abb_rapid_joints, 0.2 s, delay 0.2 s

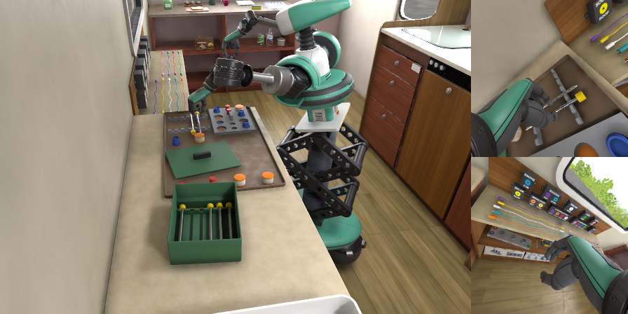R joints 106 66 -73 112 76 -77 37, 558 -233 179, 0 1 -100, 99 17 0, 30, tips 15 25 124, 24 69 125, 7 69 125, -10 40 66, -21 39 60. L joints -41 125 50 126 62 -79 107, 504 234 49, -1 1 -100, -82 -57 0, 5, tips 15 -32 125, 15 -61 125, 7 -43 74, -10 -40 66, -21 -39 60. Torso joints 153. Base. Camera -277 1524 779, 35 -77 -54, -91 -42 0
T_ROB_R: MoveAbsJ [105.9,66.0,-72.7,112.1,76.0,-76.9,36.7], vmax, fine, tool0;
T_ROB_R: g_MoveTo 29.5;
T_ROB_R: Set_thumb [15.3,24.7,123.9];
T_ROB_R: Set_index [23.9,69.5,125.4];
T_ROB_R: Set_middle [6.6,69.0,125.0];
T_ROB_R: Set_ring [-10.0,39.8,66.4];
T_ROB_R: Set_little [-21.4,38.8,59.8];
T_ROB_L: MoveAbsJ [-41.3,124.8,49.8,126.4,62.4,-79.5,107.2], vmax, fine, tool0;
T_ROB_L: g_MoveTo 5.4;
T_ROB_L: Set_thumb [15.1,-31.8,124.9];
T_ROB_L: Set_index [15.4,-61.2,125.3];
T_ROB_L: Set_middle [6.5,-43.1,73.7];
T_ROB_L: Set_ring [-9.7,-40.0,65.9];
T_ROB_L: Set_little [-21.4,-38.9,59.7];
Set_torso [153.3];
Set_base [0.0,0.0,0.0];

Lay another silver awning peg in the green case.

T_ROB_R: g_MoveTo 29.7;
T_ROB_R: Set_thumb [15.4,24.4,124.0];
T_ROB_R: Set_index [23.9,69.4,125.4];
T_ROB_R: Set_middle [6.6,68.5,124.5];
T_ROB_R: Set_ring [-10.0,39.8,66.5];
T_ROB_R: Set_little [-21.2,38.8,59.8];
T_ROB_L: MoveAbsJ [-42.0,125.2,49.6,126.2,61.7,-78.8,107.5], vmax, fine, tool0;
T_ROB_L: g_MoveTo 5.0;
T_ROB_L: Set_thumb [15.2,-31.7,124.9];
T_ROB_L: Set_index [15.4,-61.5,125.2];
T_ROB_L: Set_middle [5.7,-43.4,73.8];
T_ROB_L: Set_ring [-9.8,-40.1,65.9];
T_ROB_L: Set_little [-21.2,-38.8,59.8];
Set_base [-0.1,0.0,0.0];
